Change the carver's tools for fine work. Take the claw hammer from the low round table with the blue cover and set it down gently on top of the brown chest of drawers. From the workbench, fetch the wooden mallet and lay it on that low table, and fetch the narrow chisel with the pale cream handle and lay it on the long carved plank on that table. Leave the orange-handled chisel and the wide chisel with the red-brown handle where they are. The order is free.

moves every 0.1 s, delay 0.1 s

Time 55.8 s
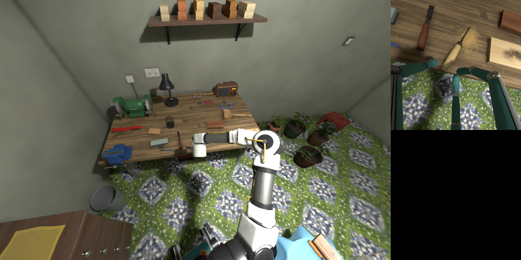C550 R502723389493582557599514492031t500451700i507504700m493504699e573607320 E472550

R499535539
R499532532
R497527524
R498520516
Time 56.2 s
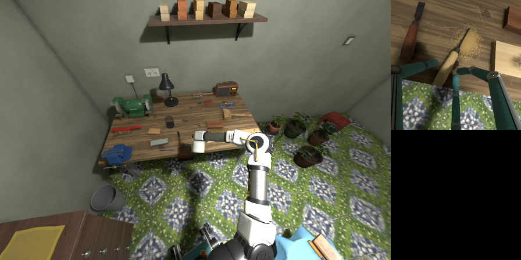C550 R502734401495582556599513490031t500451700i507504700m493504699e572621327 E472550

R498516511
R499512509
R499511507
hold
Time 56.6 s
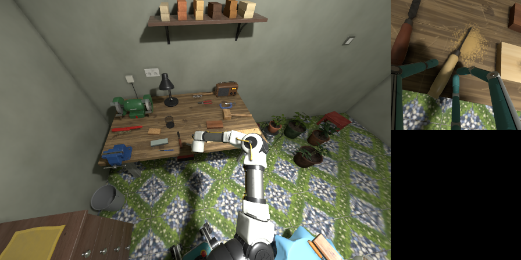C550 R501740406494582557599514490031t500451700i507504700m493504699e568625330 E472550

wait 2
Rm498500501
Rm497501502
hold
R499500499m496501502
R499502499m495501502
R499504499m495501501
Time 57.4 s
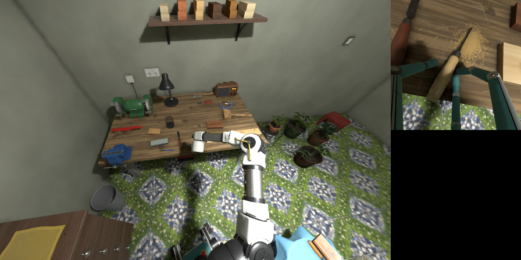C550 R501741407494582557599514490030t500451700i507504700m493504700e568627330 E472550

R500505499m494501501
R500505500m492501501
R500504500m489502503
Rm487502504
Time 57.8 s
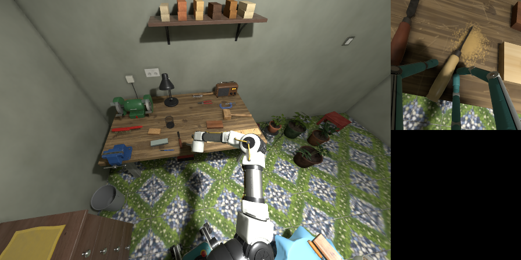C550 R501742407494582557599514490029t500451700i507504700m496503698e567627331 E472550

Rm488502504
Rm487502504
Rm487501504
Rt500511500
Rt500506502
Rt500513499
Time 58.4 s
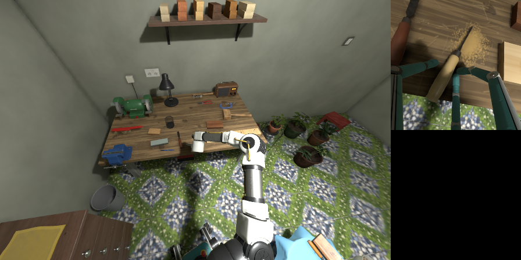C550 R501742407494582557599514490027t500454700i507504700m495503697e567627331 E472550

Rt500513498
Rt500513498
Rt500513497
Rt500513497m487500503
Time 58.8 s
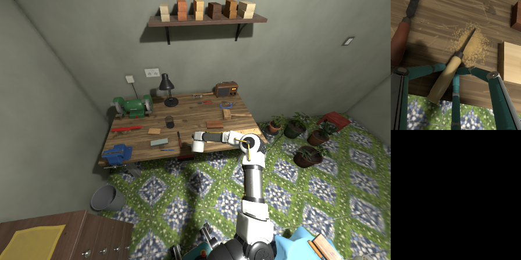C550 R501742407494582557599514490018t500468699i507504700m495503697e567627331 E472550

hold
Ri501498500m488497503
Ri502497499m489496503
Ri502495499m491495503
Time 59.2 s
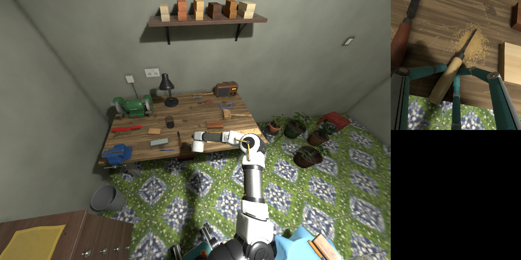C550 R501742407494582557599514490016t500472698i507506700m495505697e567627331 E472550

Ri502494499m493494502
Ri501494500m493493502
hold
hold
